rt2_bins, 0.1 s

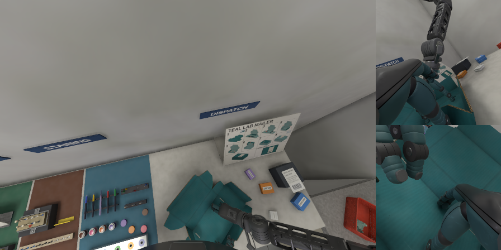R 73 -191 15, -1 1 -100, 40 91 0, 88, tips 15 -5 125, 23 100 125, 8 96 123, -10 41 65. L -52 -164 81, 50 -44 -74, -56 49 -67, 96, tips 13 11 123, 23 -104 125, 6 -104 126, -10 -40 66. Base. Head 0 66. Camera 219 0 861, 41 0 -91, 0 -100 0

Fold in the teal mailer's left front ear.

0 128 128 128 128 128 128 19 128 128 128 128 128 128 128 128 128 128 128 128 128 129 129 128 128 128 0 128 128 128 128 128 128 128 128 128 128 128 128 128 128 128 128 128
